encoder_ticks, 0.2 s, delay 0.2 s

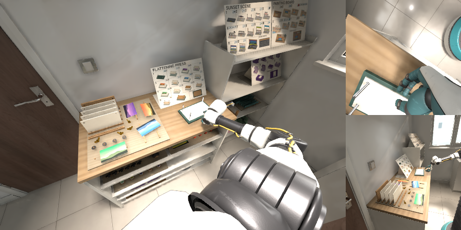R joints -16 59 91 41 -53 -152, 388 -623 60, 81 -35 -46, -46 8 -88, 13, tips 15 33 125, 24 60 125, 6 61 125, -10 40 66, -21 40 59. Torso joints 424. Base. Head -40 46. Camera 52 -58 708, 53 -44 -72, -64 -77 0
1864,2716,3082,2512,1443,318,13,15,33,125,24,60,125,6,61,125,-10,40,66,-21,40,59,424,0,0,2048,1593,2572

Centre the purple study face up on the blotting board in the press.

1862,2721,3088,2510,1442,327,18,15,28,125,24,66,125,6,66,125,-10,40,66,-22,40,59,424,0,0,2048,1593,2572
